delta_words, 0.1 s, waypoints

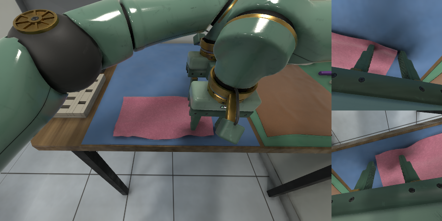R 97 271 192, -3 99 12, -100 -3 1, 50. L 106 275 295, -4 99 -12, 100 4 1, 51. Base. Head 0 49. Camera 294, 0 75 66, 100 0 0

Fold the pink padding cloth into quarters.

R down 5 away 2 L down 7 near 1 tipaway 0 B500499500 E500495
